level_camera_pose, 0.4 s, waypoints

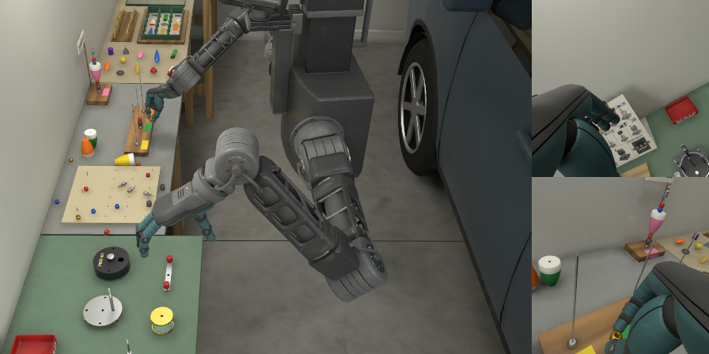R -344 1267 1778, -25 94 -22, -65 1 76, 3, tips 15 34 125, 16 59 125, 6 44 69, -10 41 62. L -129 837 800, 0 100 0, 99 0 15, 96, tips 15 12 123, 21 -106 124, 4 -106 125, -13 -107 122. Base. Camera 1389, 2 65 76, 100 -4 0
R414817695475594478435501576003t500500500i500500500m500500500r500500500 L468709450500600500599500515096t500500500i500500500m500500500r500500500 B500500500

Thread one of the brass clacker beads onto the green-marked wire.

R410799712472594481446500584000t500504499i500496499 B500500501
